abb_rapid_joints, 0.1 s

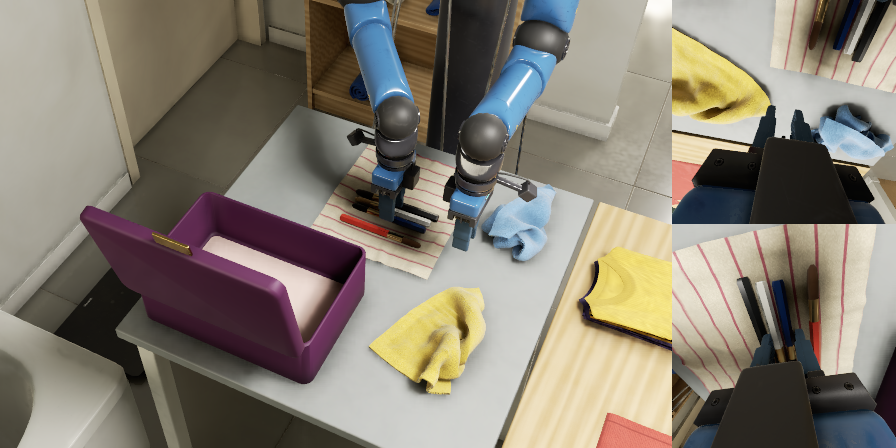R joints -40 14 72 0 -86 -53, 414 67 33, 1 0 -100, 100 5 1, 32. L joints 3 4 97 0 -98 -90, 475 239 103, 6 0 -100, -100 -6 -6, 25. Torso joints 774. Base. Camera 1448 541 1225, -58 -34 -74, -50 87 0
T_ROB_R: MoveAbsJ [-40.2,13.7,72.4,-0.1,-85.7,-52.6], vmax, fine, tool0;
T_ROB_R: g_MoveTo 31.9;
T_ROB_L: MoveAbsJ [3.5,4.3,97.2,0.3,-98.0,-90.1], vmax, fine, tool0;
T_ROB_L: g_MoveTo 24.7;
Set_torso [774.4];
Set_base [0.0,0.0,0.0];

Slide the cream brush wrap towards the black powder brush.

T_ROB_R: MoveAbsJ [-40.0,13.6,73.0,-0.1,-86.2,-52.9], vmax, fine, tool0;
T_ROB_L: MoveAbsJ [3.2,4.5,96.6,0.2,-97.9,-89.8], vmax, fine, tool0;
Set_base [0.1,0.1,0.0];
